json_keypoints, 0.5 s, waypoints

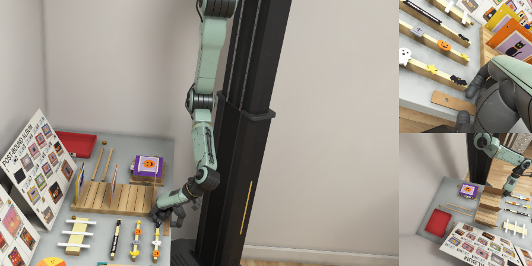R 277 148 -2, 0 -1 -100, 72 -69 0, 14, tips 22 33 129, 23 79 131, 8 53 90, -13 49 80. Base. Camera 970 1265 1071, -51 -73 -46, -85 52 12
{"arm": {"points": [277.6, 148.3, 118.3, 265.1, 159.3, -1.7, 289.2, 136.0, -1.7], "thumb": [22.2, 33.2, 128.8], "index": [23.4, 79.4, 130.5], "middle": [8.0, 52.6, 89.9], "ring": [-13.1, 48.6, 79.6]}, "base": [0.0, 0.0, 0.000]}

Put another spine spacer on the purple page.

{"arm": {"points": [277.7, 148.4, 117.0, 267.6, 157.1, -3.0, 286.7, 138.6, -3.0], "thumb": [22.2, 38.2, 128.8], "index": [23.5, 74.2, 130.2], "middle": [8.0, 52.7, 89.7], "ring": [-13.0, 48.5, 79.2]}}
